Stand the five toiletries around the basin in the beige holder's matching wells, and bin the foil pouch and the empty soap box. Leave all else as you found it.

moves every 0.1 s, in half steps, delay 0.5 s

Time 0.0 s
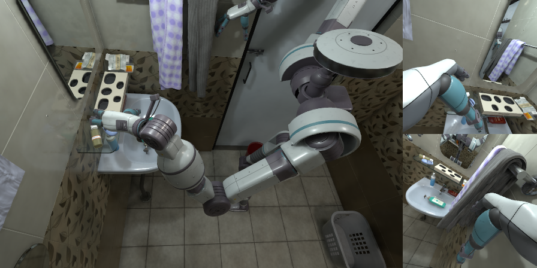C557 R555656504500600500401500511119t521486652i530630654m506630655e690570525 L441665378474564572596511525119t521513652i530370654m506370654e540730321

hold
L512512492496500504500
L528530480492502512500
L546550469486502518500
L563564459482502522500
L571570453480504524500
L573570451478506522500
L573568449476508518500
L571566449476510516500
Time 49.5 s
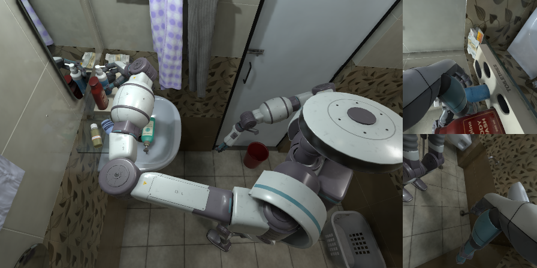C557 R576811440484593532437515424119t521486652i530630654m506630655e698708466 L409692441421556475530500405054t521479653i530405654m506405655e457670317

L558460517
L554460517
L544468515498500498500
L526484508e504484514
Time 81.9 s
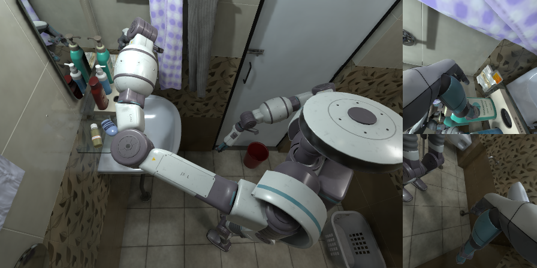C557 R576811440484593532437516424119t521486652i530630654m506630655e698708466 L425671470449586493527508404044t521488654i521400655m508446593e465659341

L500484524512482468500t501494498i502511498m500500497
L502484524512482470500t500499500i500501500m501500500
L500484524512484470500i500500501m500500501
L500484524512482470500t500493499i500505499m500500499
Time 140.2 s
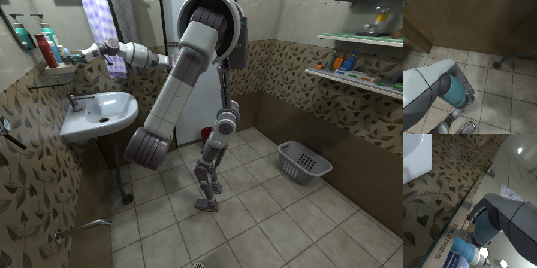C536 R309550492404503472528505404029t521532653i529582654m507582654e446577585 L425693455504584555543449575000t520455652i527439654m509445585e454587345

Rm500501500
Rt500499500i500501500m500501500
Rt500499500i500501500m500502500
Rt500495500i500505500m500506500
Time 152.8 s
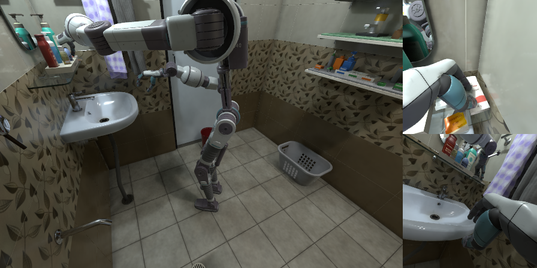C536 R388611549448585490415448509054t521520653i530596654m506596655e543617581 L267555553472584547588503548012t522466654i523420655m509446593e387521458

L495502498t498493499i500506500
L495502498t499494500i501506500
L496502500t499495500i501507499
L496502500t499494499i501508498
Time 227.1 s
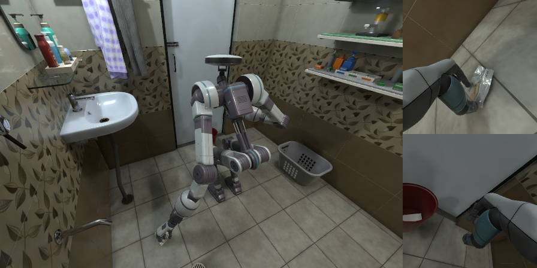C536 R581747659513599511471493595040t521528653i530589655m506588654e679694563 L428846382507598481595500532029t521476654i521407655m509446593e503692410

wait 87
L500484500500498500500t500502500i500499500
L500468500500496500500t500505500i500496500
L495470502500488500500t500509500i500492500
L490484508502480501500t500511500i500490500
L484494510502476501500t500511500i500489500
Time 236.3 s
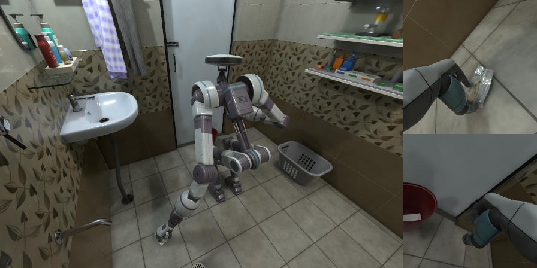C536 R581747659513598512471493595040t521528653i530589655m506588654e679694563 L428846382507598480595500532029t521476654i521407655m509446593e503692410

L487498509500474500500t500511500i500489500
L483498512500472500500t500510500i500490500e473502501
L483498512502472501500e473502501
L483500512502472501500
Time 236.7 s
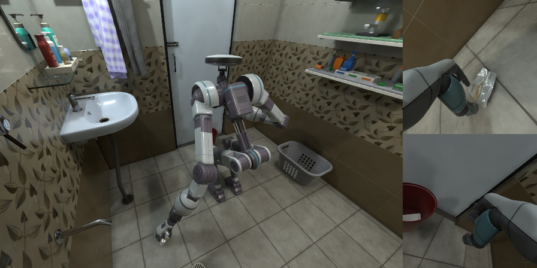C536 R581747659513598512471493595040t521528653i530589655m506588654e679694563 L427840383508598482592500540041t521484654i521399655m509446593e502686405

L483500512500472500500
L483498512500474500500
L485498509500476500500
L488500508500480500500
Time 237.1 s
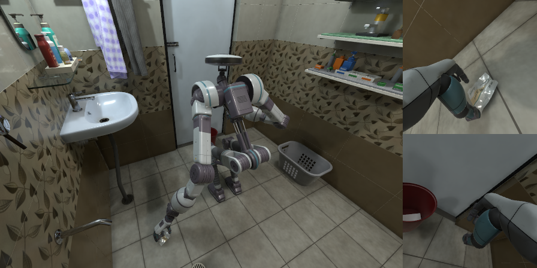C536 R581747659513598512471493595040t521528653i530589655m506588654e679694563 L424840385510598484581501558060t521497654i521387655m509446593e497687405

L490502507500484500500
L494512504500488500500
L497518503500492500500
L497514503
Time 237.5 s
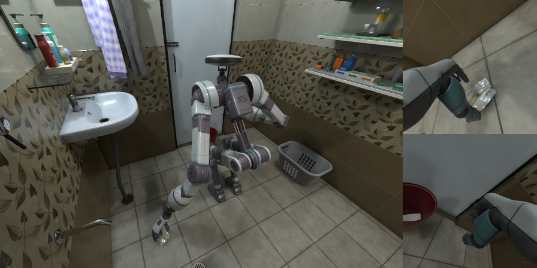C536 R581747659513598512471493595040t521528653i530589655m506588654e679694563 L421839387513598488568500573061t521498654i521386655m509446593e494689407

hold
L500500500500500500500
hold
hold
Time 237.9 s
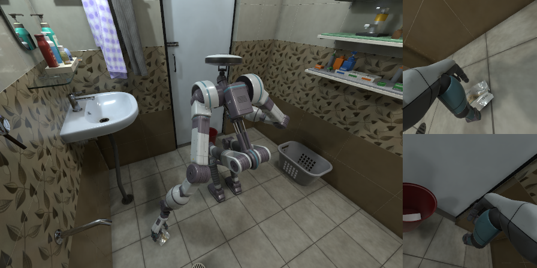C536 R581747659513598512471493595040t521528653i530589655m506588654e679694563 L420842389514598489561500579061t521498654i521386655m509446593e493692410

L503504499
L503510497
L503512497
L501512498
L503510499
L502510501
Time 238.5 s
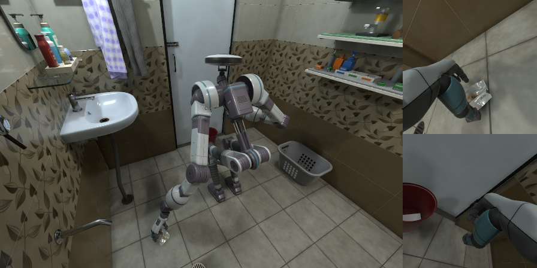C536 R581747659513598512471493595040t521528653i530589655m506588654e679694563 L419842389514598489560500580061t521498654i521386655m509446593e492693411

L501510498
L500508500
L500508500
L500508500
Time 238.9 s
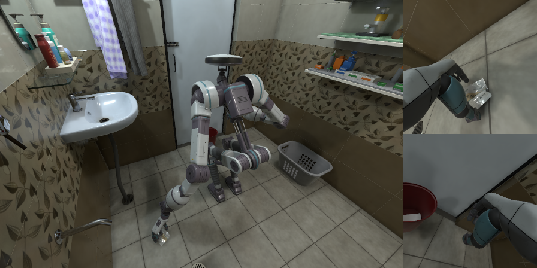C536 R581747659513598512471493595040t521528653i530589655m506588654e679694563 L420845388514598490560500580061t521498654i521386655m509446593e492695413

L500508500
L500500500
Lt500498500
Lt500495500i500504500m500500497
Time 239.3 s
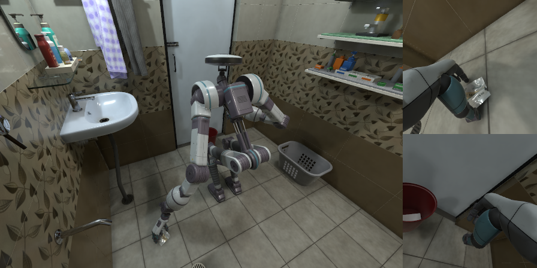C536 R581747659513598512471493595040t521528653i530589655m506588654e679694563 L420847388514598489560500580061t521498654i521386655m509446593e491697414

Lt501491501i501508501m500501496
Lt501491500i501509500m500500496
Lm500500496
Lt500498500i500502500m500500496
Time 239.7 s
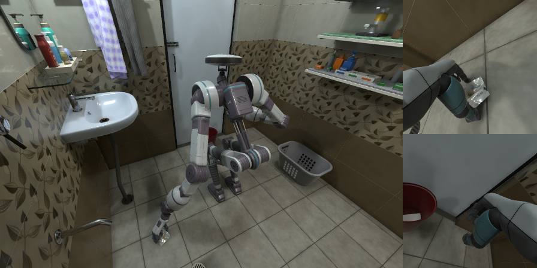C536 R581747659513598512471493595040t521528653i530589655m506588654e679694563 L420847388514598489560500580061t521498654i521386655m509446593e491697414

Lt500502500i500498500m500500496
Lt500500499i500501500m500499498
Lt500496500i500504500m500499500
Lt500492500i500508500m500499499
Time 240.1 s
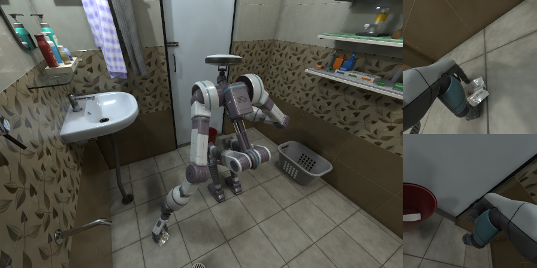C536 R581747659513598512471493595040t521528653i530589655m506588654e679694563 L420847388514598489560500580050t522490654i522393655m509446589e491697414

Lt500491500i500509500m500500497
Lt500492499i501509499m500500496
L500500500t500492499i501509499m500500496
Lt500491499i501510499m500499497
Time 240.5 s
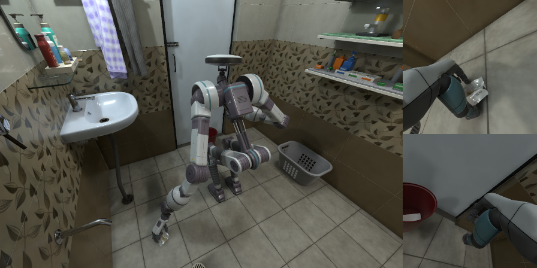C536 R581747659513598512471493595040t521528653i530589655m506588654e679694563 L420847388514598489560500580049t522489653i522394655m509445585e492697414

Lt500492499i500508499
L500502500t500492499i500507499
Lt500493500i500506500
L500500500t501494500i501506500
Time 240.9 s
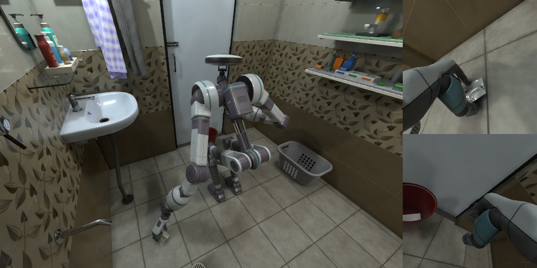C536 R581747659513598512471493595040t521528653i530589655m506588654e679694563 L420847388514598489560500580035t522479653i522403654m509445581e492697414

Lt501495500i501506500
Lt501495499i501506499
Lt500496500
Lt500500501i500501500
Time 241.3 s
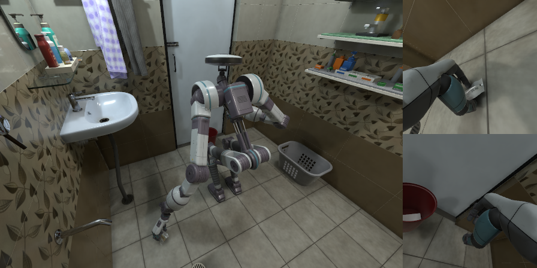C536 R581747659513598512471493595040t521528653i530589655m506588654e679694563 L420847388514598489560500580021t521470652i522412654m509444579e491697414

Lt499502501i499498501m500501502
L500502500t500501501i500499501m500501503
Lt500499500i500501500m500501503
Lt500498500i500502500m500500502
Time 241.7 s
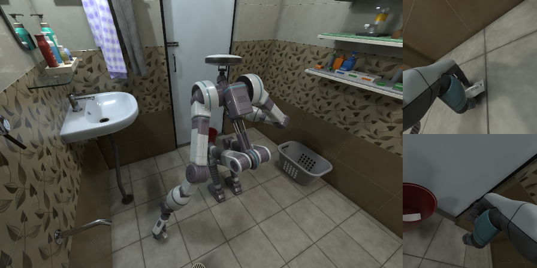C536 R581747659513598512471493595040t521528653i530589655m506588654e679694563 L420847388514598489560500580012t522464652i523419653m509444579e491697414

L500500500t500496499i501503500
Li501504499m500499499
Lt500495499i501505499m500499498
L502502501t499500500i500501500
Lm500501501
Lm500501502
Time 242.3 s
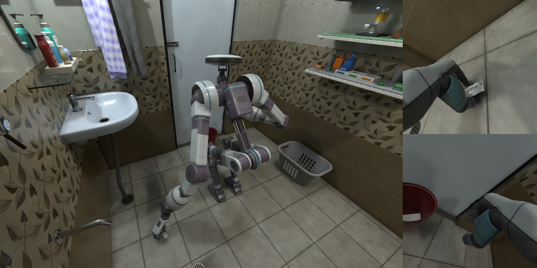C536 R581747659513598512471493595040t521528653i530589655m506588654e679694563 L420847388514598489560500580011t522464653i523419654m509445582e491697414

Lt500499500i500501500
hold
L500500500t500498500i500502500
Lt500497500i500503500m500500499
L500502500t500498500m500499498
Lt500499500i500501500m500500499
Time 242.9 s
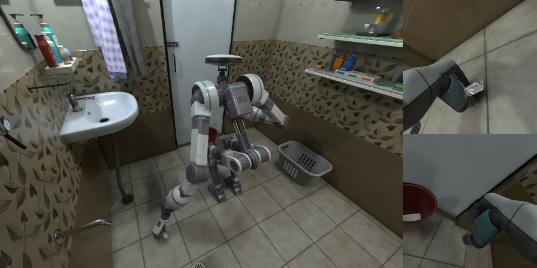C536 R581747659513598512471493595040t521528653i530589655m506588654e679694563 L420847388514598489560500580008t522461652i524421654m509445582e492697414

Lt500499500i500502500m500500501
L500500500t500498500i500503500
Lt500497499i500504499m500499500
L500502500
Lt500499500i500501500
Lm500501501
Lm500501502
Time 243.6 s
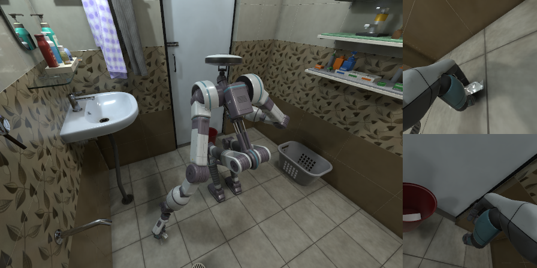C536 R581747659513598512471493595040t521528653i530589655m506588654e679694563 L420847388514598489560500580004t522459652i524423654m509445582e492697414

Lt500498500i500502499
Lt500499500i500502500
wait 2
Lt500498500i501503499
Lt500497500i501504499m500500499
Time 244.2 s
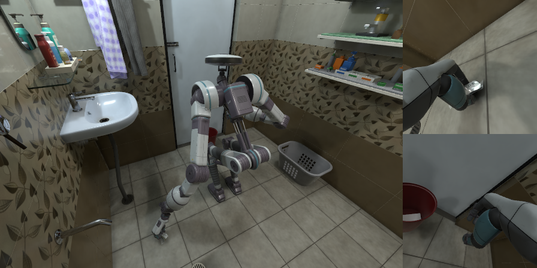C536 R581747659513598512471493595040t521528653i530589655m506588654e679694563 L420847388514598489560500580002t522457652i524425654m509445583e492697414

Lt500496499i501504499m500500498
L500500500t500499500i500501500
Lm500500501
hold
Li500501500m500500502
hold
Lt500499500
hold
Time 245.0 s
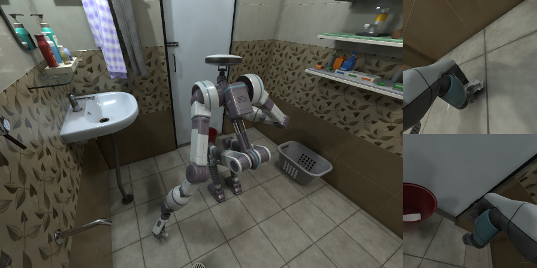C536 R581747659513598512471493595040t521528653i530589655m506588654e679694563 L420847388514598489560500580000t522455652i524428654m509445583e492697414

hold
Lt500499500
hold
Li500501500
Li500502500
Lt500499500
Lt500498500
hold
Li500502499
hold
Lt499498500
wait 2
Li500502500
hold
Lt500498499
Li500503500
hold
Lt500497499
Lt501495499i501505499
Lt501494499i501506498m500500499
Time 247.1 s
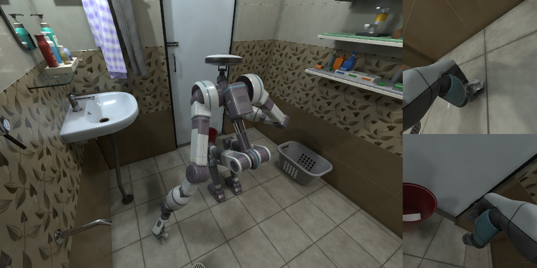C536 R581747659513598512471493595040t521528653i530589655m506588654e679694563 L420847388514598489560500580000t521453653i524430655m509445583e492697414

Lt501493498i501507497m500500497
Lt500492497i501508497
Lt501491497i502509497m500499497
Lt501493498
Lt501491497
hold
Li501509497
hold
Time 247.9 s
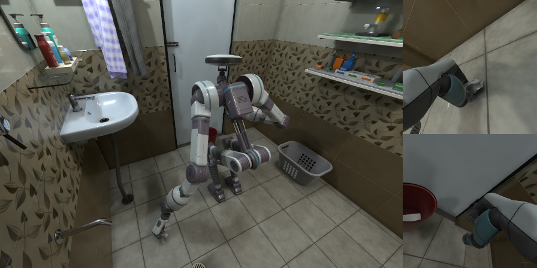C536 R581747659513598512471493595040t521528653i530589655m506588654e679694563 L420847388514598489560500580000t522452653i525430655m509444579e492697414

Lt500492498
hold
hold
hold
hold
hold
hold
Lt501491497
hold
hold
hold
hold
hold
Lt501493498i501508498m500500499
Lt501494498i501507498
Lt501493498
Lt501492497i501509497
hold
hold
Lt502491498
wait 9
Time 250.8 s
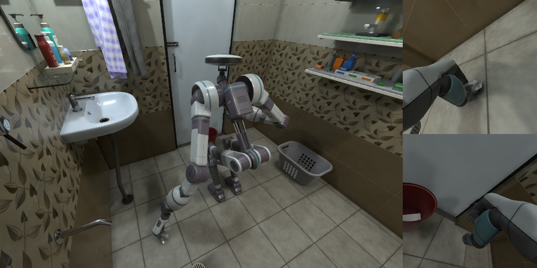C536 R581747659513598512471493595040t521528653i530589655m506588654e679694563 L420847388514598489560500580000t519451653i524431655m509444578e492697414

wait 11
L500482500
L502460501
L501440507t503492498
L504434515t503491497
L503442517e516458465
L505456513e510466474
L503476508
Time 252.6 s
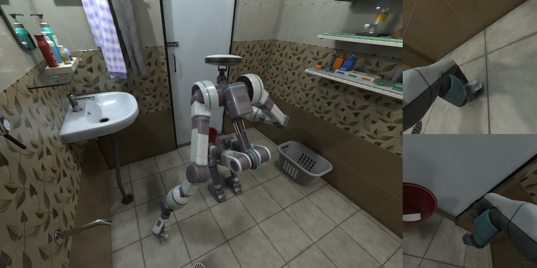C536 R581747659513598512471493595040t521528653i530589655m506588654e679694563 L420843388514598489560500580000t519451653i524431655m509444578e494694411

hold
Lt503493498i501508498
Lt503496499i501505499m500500501
Li501504499m500501503
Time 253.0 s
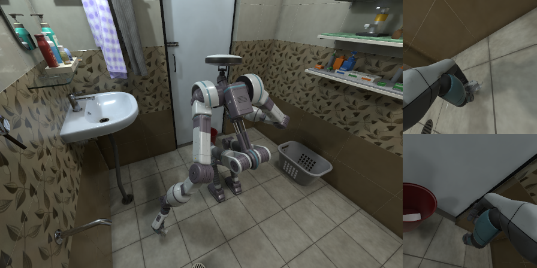C536 R581747659513598512471493595040t521528653i530589655m506588654e679694563 L421830391514598489560501580000t519451653i524431655m509444578e498685404

Lm500501504
hold
Lm500500502
hold
Lm500500501
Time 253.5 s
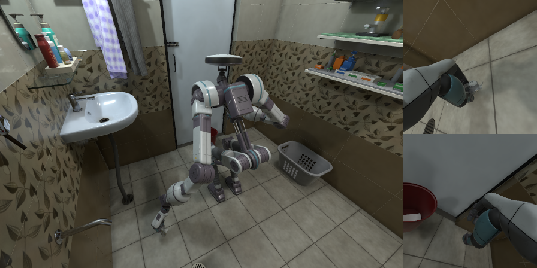C536 R581747659513598512471493595040t521528653i530589655m506588654e679694563 L421829392514598489560500580000t519452653i525431655m509444579e498684403

Lm500500501
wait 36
L501492527501504498500
L505482557503508497500
L507474582503512497500
L507470595504514495500t502495499i500505499e502486490
L508468604504516495500t503494498i501506498m500500499e496486489
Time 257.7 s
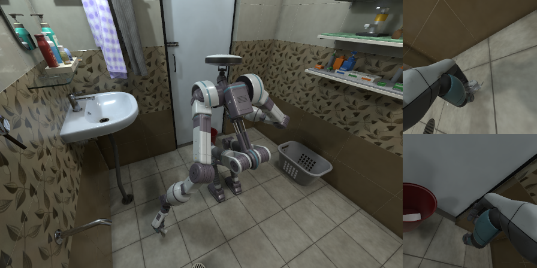C536 R581747659513598512471493595040t521528653i530589655m506588654e679694563 L421830392514598489560500580000t519452653i525431655m509445583e498684403

L508468604505516494500t503493498i501507498m500500498e494490493
L510468605505516494500t503491497i501508497m500500497e493494497
L510468605505516494500t503490497m500499497e488496497
L508470604507516494500i501509497e485500500
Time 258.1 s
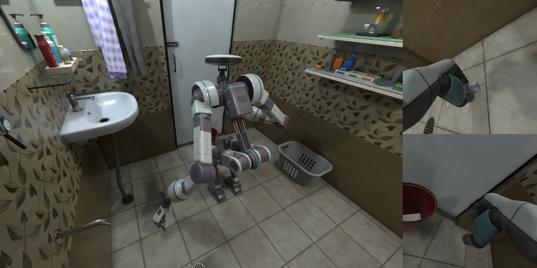C536 R581747659513598512471493595040t521528653i530589655m506588654e679694563 L422825405515598490566497575000t519452653i525431655m509445583e500681402

L507468606507516494500e483504503
L507468606504516495500t503490497m500500499e480508504
L508468604504516495500e477512507
L510470605505516494500e475514511
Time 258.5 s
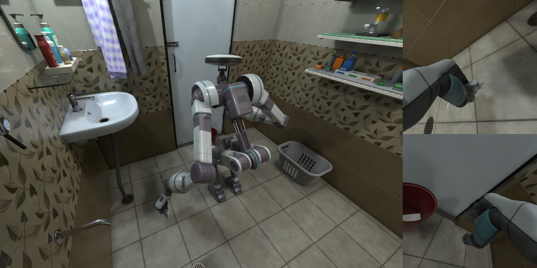C536 R581747659513598512471493595040t521528653i530589655m506588654e679694563 L424818428518598491574493567000t519452653i525432655m509445581e499680401

L511468606505516494500e475516513
L514470605507514494500t502491498i501508498e475522517
L516470606507514494500t502492498i501507498e474524519
L516470606505516494500t503491498i502508497
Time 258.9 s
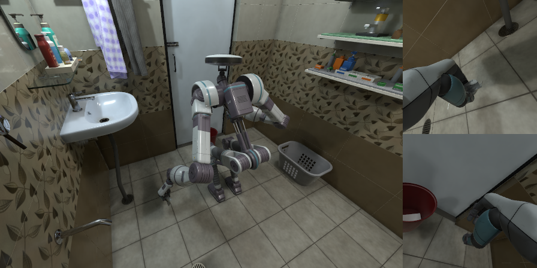C536 R581747659513598511471493595040t521528653i530589655m506588654e679694563 L426811451520598492581488557000t519452653i525431655m509444579e495682402

L518472605505516494500i501508497
L521472604505516494500t502493498i501507498e473534530
L524472603505516494500t502495499i500505499m500501502e472534533
L526474604504516495500m500501503e474538539
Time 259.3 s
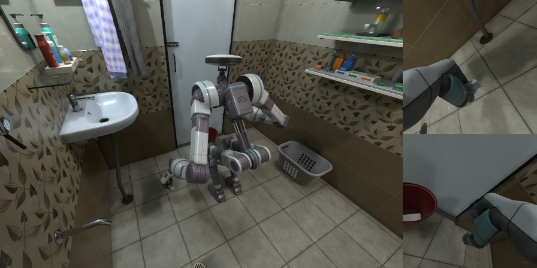C536 R581747659513598512471493595040t521528653i530589655m506588654e679694563 L429804474522597494587483547000t519452653i524431655m509444579e490687406

L528474603504516495500i501505498e476540544
L530474604505514494500i501506498m500500502e479542547
L533476603505514494500m500500502e481544553
L535478602505514494500e482546555
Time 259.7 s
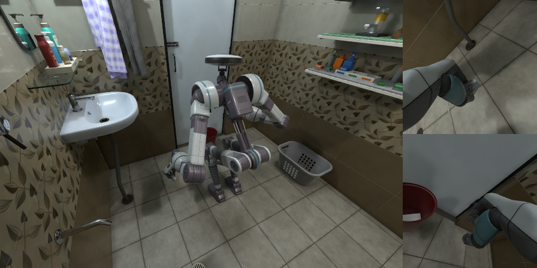C536 R581747659513598512471493595040t521528653i530589655m506588654e679694563 L433798497526596494591478535000t520452653i524431655m509444579e484694412

L538478601505516494500e484546559
L540476601507516494500e489544563
L542478602506514496500e491544568
L545480599504514495500e494544572
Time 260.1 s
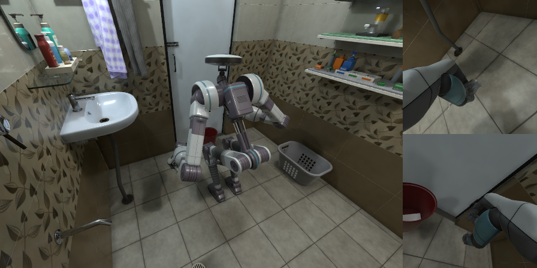C536 R581747659513598512471493595040t521528653i530589655m506588654e678693563 L440792520528596494594474524000t520451653i524430655m509445582e479704423

L548480598505514494500e497542575
L548480598505514494500t502493498i501507498e499540576
L550482597504514495500t502494498i501506498e502538578
L554484595504514495500e506534579
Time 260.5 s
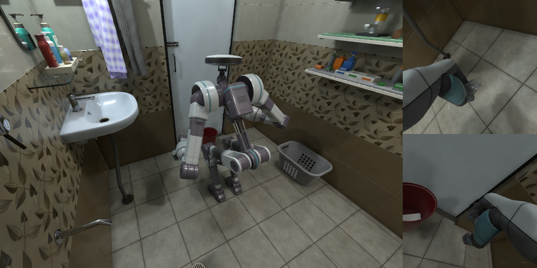C536 R581747659513598512471493595040t521528653i530589655m506588654e679694563 L448787542531595494595470512000t520452653i525431655m509445583e476713437

L554484595504514495500i501507498e509532581
L555484593504514495500t502492498i501508498m500500499e511528582
L559486593505514494500t502493498i501507498m500500498e514526581
L562488592505514494500t502492498i501507498e516522582
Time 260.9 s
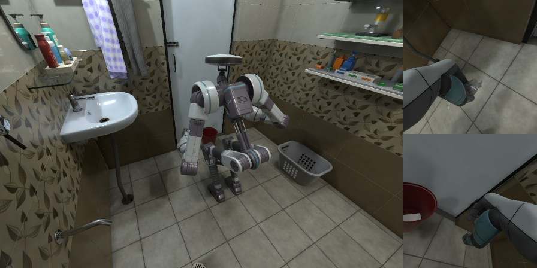C536 R581747659513598512471493595040t521528653i530589655m506588654e679694563 L458783563533594493594467501000t520452653i525431655m509445583e476722454

L563486590506512496500t502493498i501506498e518520581
L564486591506512496500t502492498i501507498e498512582
L567488590504514495500t502491497i501508497m500499499e474506587
L566488587504514495500t502490497i501509497m500499498e459500591
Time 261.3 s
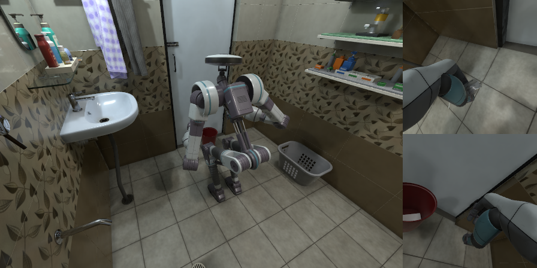C536 R581747659513598512471493595040t521528653i530589655m506588654e678694563 L470779584535593492593464490000t520452653i525431655m509445583e478729472

L567490585504512495500t502489497i502510497e456496592
L566490587505512494500e463492595
L566490587505512494500m500500499e468486600
L567490585504512495500i501511496e490488594
